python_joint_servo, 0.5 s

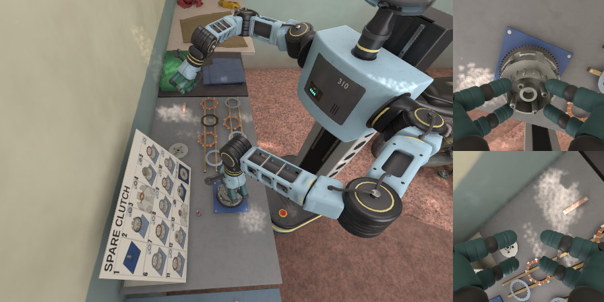R joints 63 75 -56 117 -115 83 8, 512 -347 893, 46 -11 -88, -77 -53 -34, 24, tips 19 -20 109, 19 20 109, -19 19 109, -19 -19 109. L joints 90 26 -101 92 -91 78 -26, 482 73 777, 0 0 -100, -2 -100 0, 35, tips 19 26 111, 19 -26 111, -19 -26 112, -19 26 112. Torso joints 578. Base. Camera 653 348 1450, -27 -52 -81, -91 42 4
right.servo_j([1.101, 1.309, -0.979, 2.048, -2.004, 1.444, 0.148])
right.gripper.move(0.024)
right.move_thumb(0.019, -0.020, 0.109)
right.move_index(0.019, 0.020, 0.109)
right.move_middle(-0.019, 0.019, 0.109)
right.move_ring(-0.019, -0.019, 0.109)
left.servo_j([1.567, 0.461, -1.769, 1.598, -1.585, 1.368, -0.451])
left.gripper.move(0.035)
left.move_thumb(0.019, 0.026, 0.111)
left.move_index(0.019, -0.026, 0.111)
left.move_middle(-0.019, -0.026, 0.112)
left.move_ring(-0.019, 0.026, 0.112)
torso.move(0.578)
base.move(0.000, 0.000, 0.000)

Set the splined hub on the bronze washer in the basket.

left.servo_j([1.541, 0.449, -1.779, 1.572, -1.595, 1.348, -0.462])
left.gripper.move(0.020)
left.move_thumb(0.019, 0.016, 0.106)
left.move_index(0.019, -0.010, 0.102)
left.move_middle(-0.019, -0.009, 0.102)
left.move_ring(-0.019, 0.009, 0.102)
